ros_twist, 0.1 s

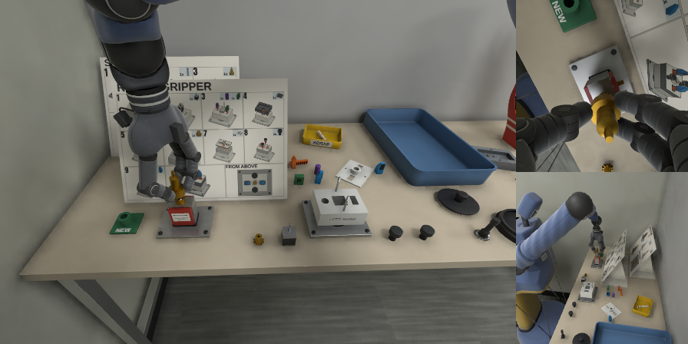R 520 119 121, 0 1 -100, 87 -50 -1, 19, tips 0 -21 175, 15 21 177, -15 20 177. Camera 140 -12 461, 77 -8 -64, -11 -99 0

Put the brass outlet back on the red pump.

twist: {linear: {x: 0.001, y: 0.002, z: -0.020}, angular: {x: 0.00, y: 0.00, z: 0.00}}
gripper: {position: 0.005}
thumb: {thumb_x: 0.000, thumb_y: 0.000, thumb_z: 0.000}
index: {index_x: 0.000, index_y: 0.000, index_z: 0.000}
middle: {middle_x: 0.000, middle_y: 0.000, middle_z: 0.000}
